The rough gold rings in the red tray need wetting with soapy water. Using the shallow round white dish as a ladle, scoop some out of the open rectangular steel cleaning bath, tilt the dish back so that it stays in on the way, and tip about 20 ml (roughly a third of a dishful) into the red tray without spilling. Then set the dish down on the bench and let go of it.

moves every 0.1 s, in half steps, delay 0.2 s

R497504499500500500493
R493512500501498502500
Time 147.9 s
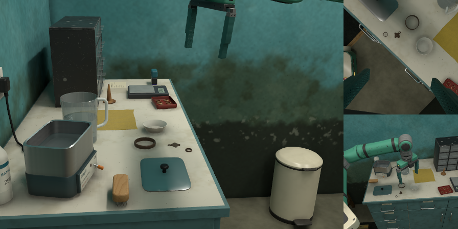C519 R528548533489599500433492574128e551493438

R487528501504494502476
R479550504506488506500
R470570504509480511481
R464582506513478513500e505546485
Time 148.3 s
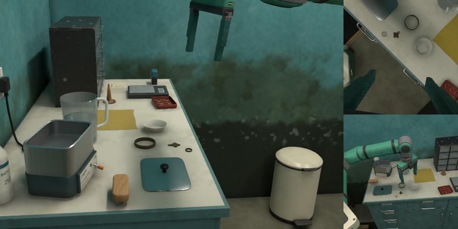C519 R527551533488599501432491573104e551495437

R459588506514476515481
R459592506514474515500
R461592505514474515481
R460592503513476518500
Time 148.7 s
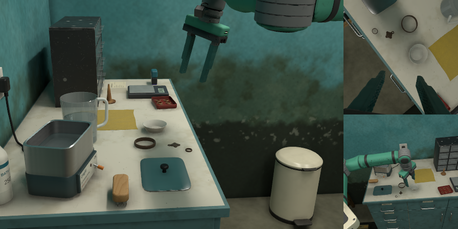C519 R519570535477597507421477557066e552506434

R460592503513476518484e511564498
R461590505514476515500e510564501
R463584504513476513492e512566504
R469570503510480513500e513558506
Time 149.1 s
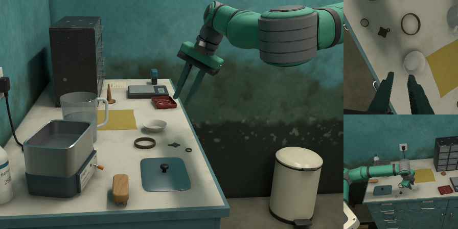C519 R510590536463592511416462538030e555522432

R478552502508486509500e510542505
R486530499503492505500
R493512500
hold
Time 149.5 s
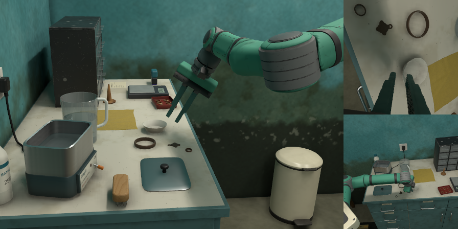C519 R505603536455588512415453524022e558535433

R497504499
hold
hold
hold
R495506499
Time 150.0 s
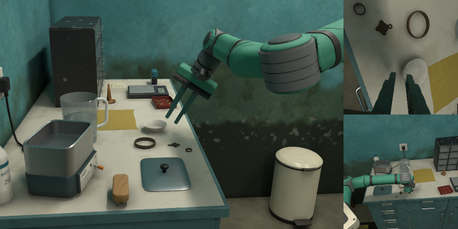C519 R505604536454588512415453523022e558535433

R495508499
hold
hold
R489512502
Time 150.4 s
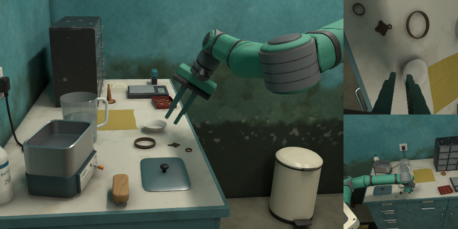C519 R504604536454588512415453523022e558536433

R480520503
R477528505
R477532505
R482530504
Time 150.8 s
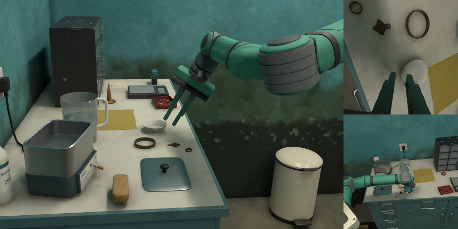C519 R502606537454588512415453523022e558536434

R486522504
R492514502
hold
hold
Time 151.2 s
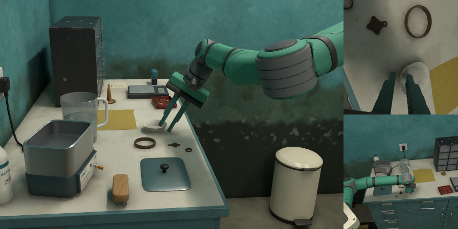C519 R499611538454588512415453523022e558539436

R497504499502500499491
hold
R497504499500500500495
R497504499
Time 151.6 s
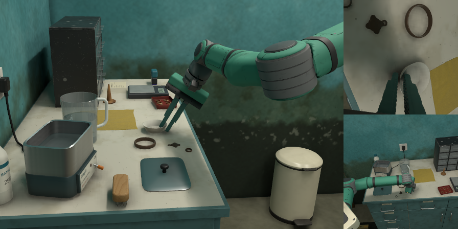C519 R499612538454588512415453523012e558540436

R497504499500500500497
hold
hold
hold
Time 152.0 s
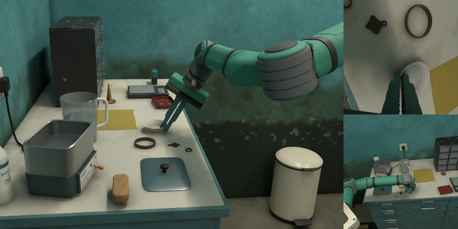C519 R499612538454588513415452523005e558540436

R491488494499498498500
R486470485501494497500
R477448474502492496500
R470434462501488495500e492452484
R464430452500484493500e492446484
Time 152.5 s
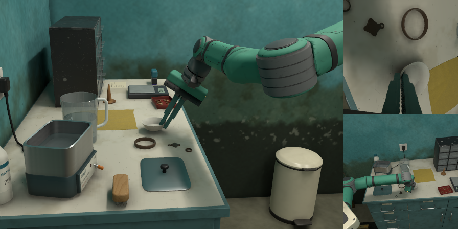C519 R497608536455588512414453521004e558538435

R458430446499482491500e495450484
R454434444501482490500e496454486
R453438442502480492500e497454488
R451442439502478492500
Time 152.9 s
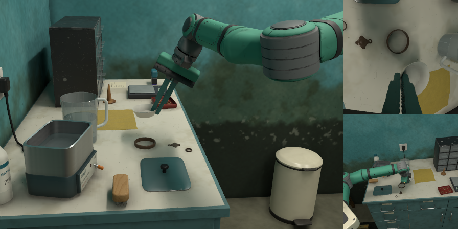C519 R490592526458590507410457511004e557528431

R449448435501478490500
R447456429501478490500
R444466427501476490500e498466497
R440478424501474490500e495468503
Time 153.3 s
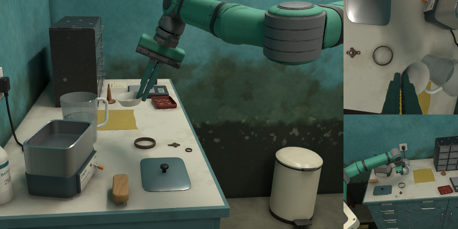C519 R480578512464593503407464496004e556519429

R439488423501474490500e493476507
R439494420501474490500e493480511
R438498421500474488500e488482519
R438498421500472488500e485482525
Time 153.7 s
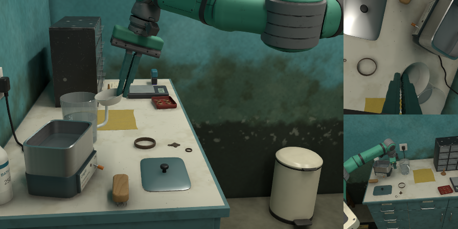C519 R467572495472596498407472477004e555514430

R439498423501472490500e482480532
R439498423501474490500e480478540
R442500428501476490500e477476551
R454502444499480494500
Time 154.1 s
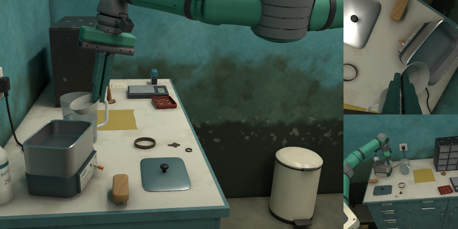C519 R455570478482598495411482457004e551510437

R465500463498486497500
R479502480
hold
hold
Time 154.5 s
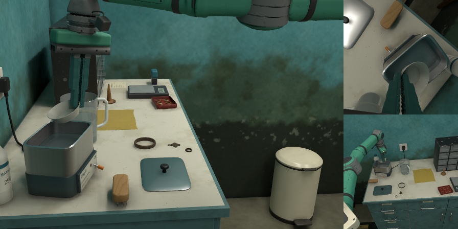C519 R446570465489599494418488444004e546507451

hold
R493504500
R493506500
R491522505501500497500
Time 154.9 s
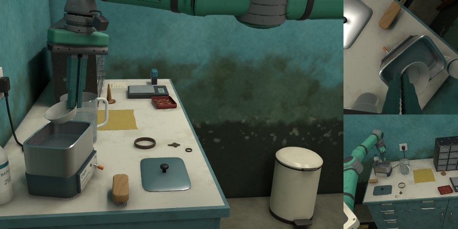C519 R445570465489599493418487444004e546506451

R488540507
R487556506501500497500
R490564499501500497500
R490566499501500497500
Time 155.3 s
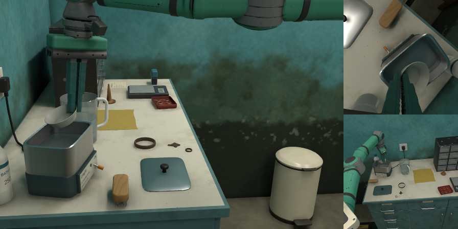C519 R444574466490599493418488444004e545508455

R490558499
R490544499
R491530496498500501500
R490516499
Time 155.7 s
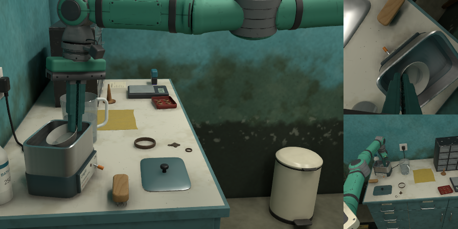C519 R444586466492600494418490444004e544514461

R492510498499500503500
R492506498499500503500
R492504498498500504500
R492500502
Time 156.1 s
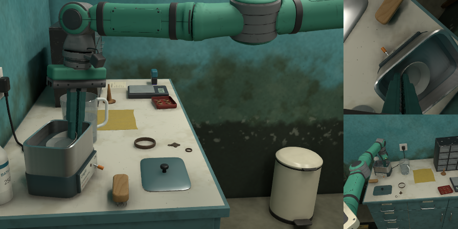C519 R444590466491599493418488444005e545517459

R495498499498500504500
R495496499e509490464
R495498499498500504500
R493502500491500512500
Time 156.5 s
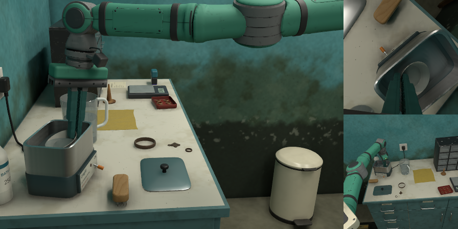C519 R443589466488599491418485445005e546517454

R495506499485498521500
R496504500482500525500
R496496500482500525500
R498478501486500523500
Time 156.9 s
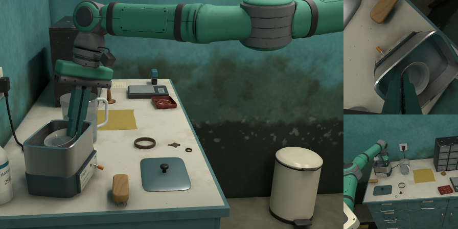C519 R443588465478596484421473445005e549518445

R496462500490502518500e515474460
R495456499494500509500e509466476
R497458502e503468489
R498476501
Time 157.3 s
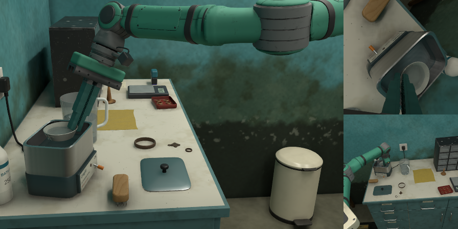C519 R443583465462588474427453450004e553516435

hold
hold
hold
hold
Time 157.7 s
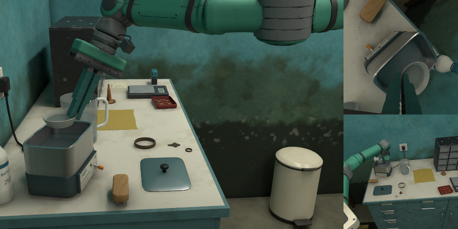C519 R444577465461588472428452450004e552513435

hold
hold
hold
hold
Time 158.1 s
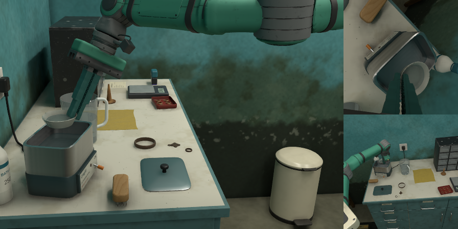C519 R443577465461588472428452450004e552513435

hold
R502498515500508500500
R510492536500514500500
R519484559500522500500
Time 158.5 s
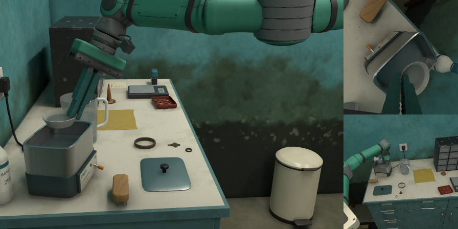C519 R443577465461588472428452450004e552513435

R525480576500530500500e509482480
R532480586500536500500e508480483
R536486593502538499500e505486490
R534490594502536499500e501492495
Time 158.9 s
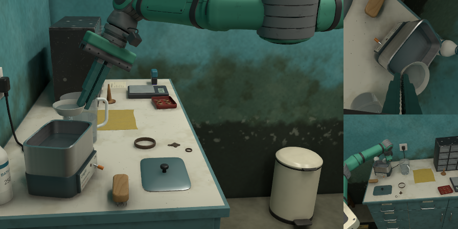C519 R448572478456588479421452463004e554511432

R534496594502536499500e500494500
R536500593500538500500e498496504
R536504593500538500500e495498508
R537506595501536497500e494500513
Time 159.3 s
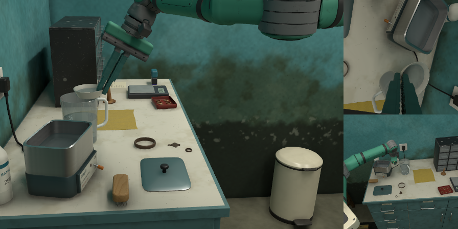C519 R456569496453588491414452484004e554510431

R538510594501536497500e492502517
R537516595502538499500e492504517
R537524595502538499500e492508521
R538532594500536500500e490514525
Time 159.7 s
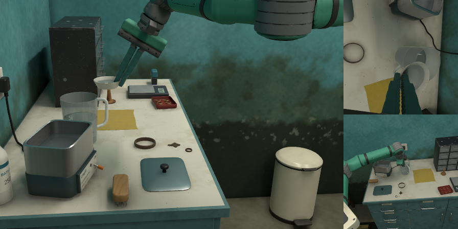C519 R465569517452588504413452509004e552510435

R538538594500536500500e490520530
R538542594502538499500e489522532
R540544593502538499500e489522535
R539546591500536500500e489522540
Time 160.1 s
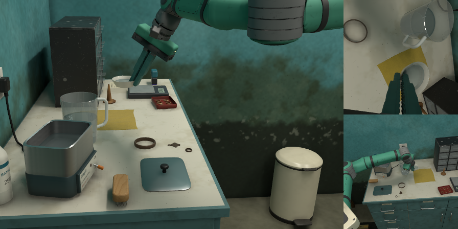C519 R475576541456588519420452537004e550514441

R539544591500536500500e489522544
R539544591502536499500e490522546
R539546591502538499500e490522548
R541546590500538500500e490520553
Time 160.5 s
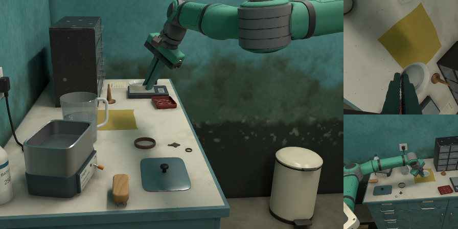C519 R485585561463588530434453558004e547520450

R541546590500536500500e490520557
R540542588503534501500e494520560
R536540581502532499500
R529534562500526500500
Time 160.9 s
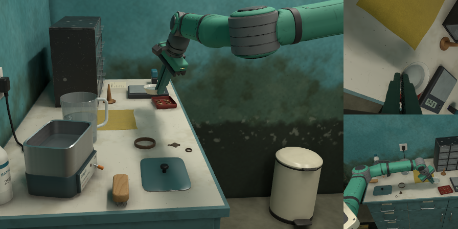C519 R494594582474588539453453575004e545525463

R519524542501518502500
R508512521
hold
hold
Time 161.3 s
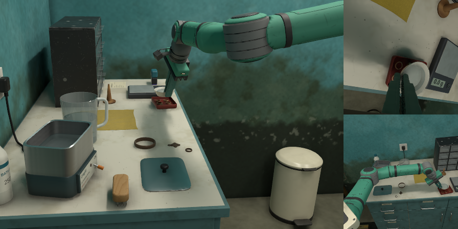C519 R501601596482588544469452582004e545529473

hold
hold
hold
hold
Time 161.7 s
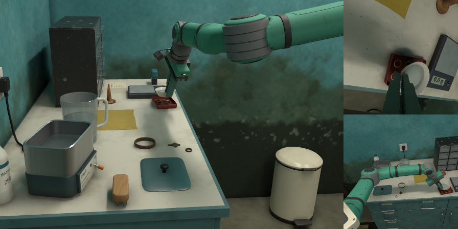C519 R502601597482588545470452582004e545530473

hold
hold
hold
hold
